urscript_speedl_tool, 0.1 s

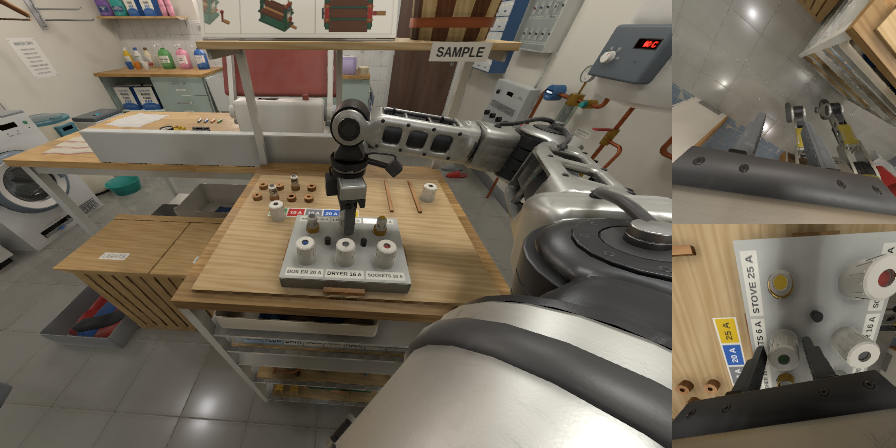R 24 326 385, 0 100 0, 13 0 -99, 50. L -354 260 40, 0 100 0, 93 0 37, 50. Base. Head -40 41. Camera 403, 0 66 75, 100 0 0

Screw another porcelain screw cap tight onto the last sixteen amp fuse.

speedl(in_tool([0.001, 0.000, -0.049, 0.00, 0.00, 0.00]), a=5) # right
rq_move(139) # right
speedl(in_tool([0.000, 0.000, 0.000, 0.00, 0.00, 0.00]), a=5) # left
rq_move(138) # left
set_base([0.000, 0.000, 0.00])
set_head([0.00, 0.00])
